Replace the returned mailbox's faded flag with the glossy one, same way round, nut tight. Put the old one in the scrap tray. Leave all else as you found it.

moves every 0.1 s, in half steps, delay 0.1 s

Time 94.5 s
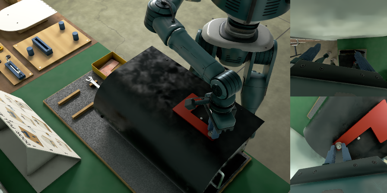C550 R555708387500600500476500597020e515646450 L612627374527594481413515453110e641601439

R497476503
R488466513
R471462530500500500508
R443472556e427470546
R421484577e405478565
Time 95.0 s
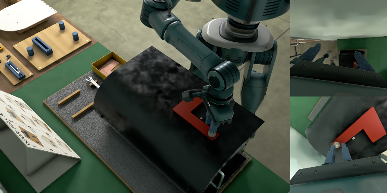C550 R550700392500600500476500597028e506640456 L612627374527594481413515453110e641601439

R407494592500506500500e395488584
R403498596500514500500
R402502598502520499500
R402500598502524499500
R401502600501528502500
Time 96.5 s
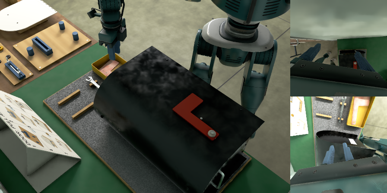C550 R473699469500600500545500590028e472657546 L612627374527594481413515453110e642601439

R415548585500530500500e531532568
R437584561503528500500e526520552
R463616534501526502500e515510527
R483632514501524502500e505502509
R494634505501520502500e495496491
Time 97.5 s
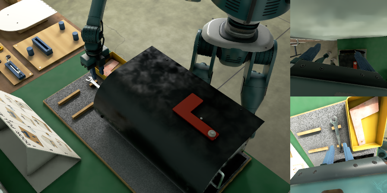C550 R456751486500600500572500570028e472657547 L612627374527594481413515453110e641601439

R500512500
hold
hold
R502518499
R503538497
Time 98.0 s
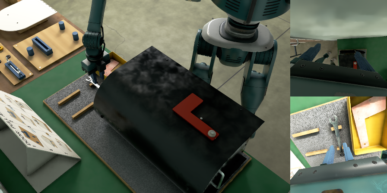C550 R456755486500600500572500569028e472657545 L612627374527594481413515453110e642601439

R504550499
R504554499500502500500
R502546499
R502532499
R500518500
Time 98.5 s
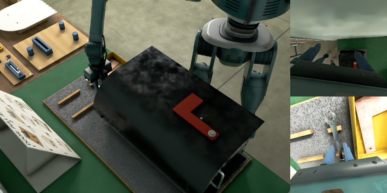C550 R457767486500600500573500569028e469657535 L612627374527594481413515453110e642601439

R500506500
hold
R500498500500500500472
hold
hold
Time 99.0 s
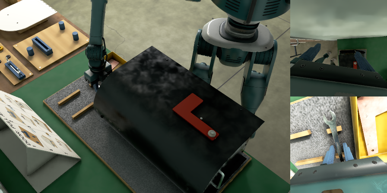C550 R457769486500600500573500569019e469657534 L612627374527594481413515453110e642601439

hold
hold
hold
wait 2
R500474500
R500442500
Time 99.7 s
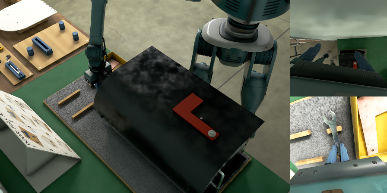C550 R457767486500600500573500569012e469657536 L612627374527594481413515453110e642601439

R501410502500498500500e516486565
R500388503500492500500e520484567 Le499500498
R498376501500468500500e523488564
R500372503503442500500e522498557
R502366499502426499500
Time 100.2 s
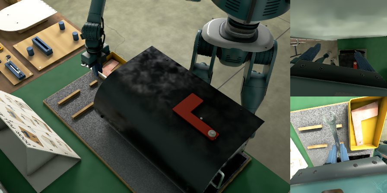C550 R457737485500600499555501584012e475654554 L612627374527594481413515453110e642601439

R503370500502416499500
R508370494502408499500
R516378481501404502500
R532400454501398502500
R550430426502396499500
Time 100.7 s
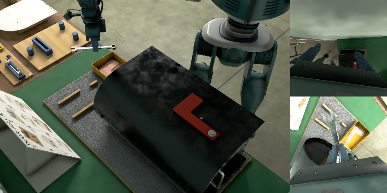C550 R460704481499600499473500596012e475653555 L612627374527594481413515453110e642601439

R564464409502396499500
R568488403500398500500
R569498402500398500500
R569500405500400500500
R570500404500400500500e490492396 Le498500501
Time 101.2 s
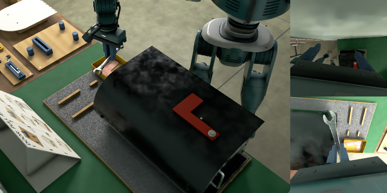C550 R479699456500600500405500532012e468653530 L612627374527594481413515453110e642601439

R568500403499400498500e499484396
R569498402499398498500
R571500401500398500500
R574500398498400501500
R575500394497400500500
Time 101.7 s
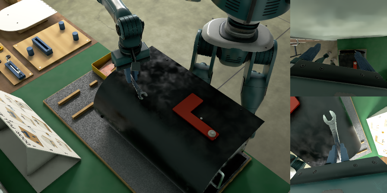C550 R498699429500600501419500441012e471650499 L612627374527594480413515453110e641601439

R577500393499404498500
R577500393499410498500
R577500393497416500500
R575500394498428501500
R574506398500450500500
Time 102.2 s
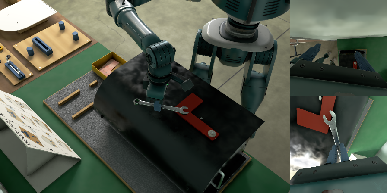C550 R519699400500600501488501401012e489650469 L612627374527594480413515453110e641601439

R564516409499472498500
R545530436
R523540462
R507528484
hold
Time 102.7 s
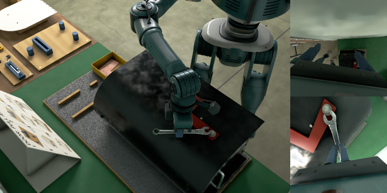C550 R529706385500600501500501400012e504652456 L612627374527594481413515453110e641601439

R498500501
R498500501500500500500
R498502501
R500510506500506500500
R500516513500510500500
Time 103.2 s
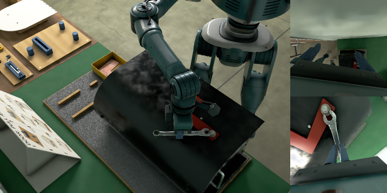C550 R529707385500600500499500400012e503653456 L612627374527594481413515453110e641601439

R501512510
R503504503500502500500
R506498500
R508498501
R508498501
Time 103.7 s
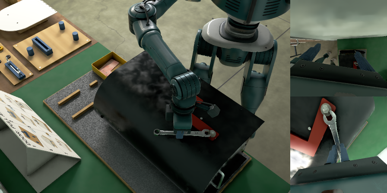C550 R530708387500600500496500400012e502654457 L612627374527594481413515453110e641601439

R506500500
hold
R504500502
hold
hold
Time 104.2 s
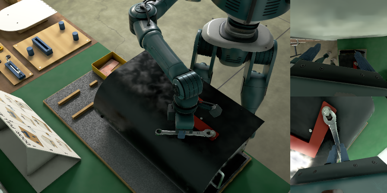C550 R531708387500600500495500400012e503654457 L612627374527594481413515453110e641601439

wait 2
R504500502
R510498502
R513498502
R515500503
R518500503
R519500504502500499500
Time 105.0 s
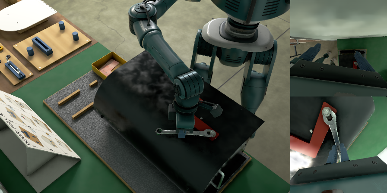C550 R532708387499600500494500400012e503654457 L611627374527594481413515453110e641601439

R519500513500514497500
R519500523500528497500e483496511
R522500529500536497500e482492516
R525500529500538497500e483498511
R526502528499538496500
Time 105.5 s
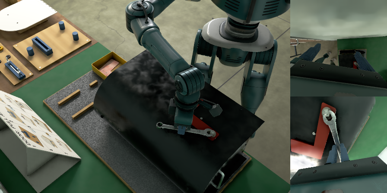C550 R532708392498600500473500404012e499652459 L611627374527594481413515453110e641601439

R528502526499538496500
R531502524499540496500
R532502523499540496500
R534502521499540496500
R535502520499542496500
